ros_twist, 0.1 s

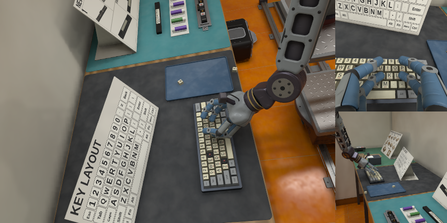R 738 436 57, 75 -7 -66, 0 -100 10, 30, tips 18 -23 147, 18 23 147, -18 23 147, -18 -23 147. Base. Camera 736 840 731, 16 -57 -81, -98 3 -21

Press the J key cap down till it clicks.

twist: {linear: {x: -0.002, y: -0.001, z: -0.016}, angular: {x: 0.00, y: 0.00, z: 0.00}}
gripper: {position: 0.030}
thumb: {thumb_x: 0.000, thumb_y: 0.000, thumb_z: 0.000}
index: {index_x: 0.000, index_y: 0.000, index_z: 0.000}
middle: {middle_x: 0.000, middle_y: 0.000, middle_z: 0.000}
ring: {ring_x: 0.000, ring_y: 0.000, ring_z: 0.000}
cmd_vel: {linear: {x: 0.000, y: 0.000}, angular: {z: 0.00}}
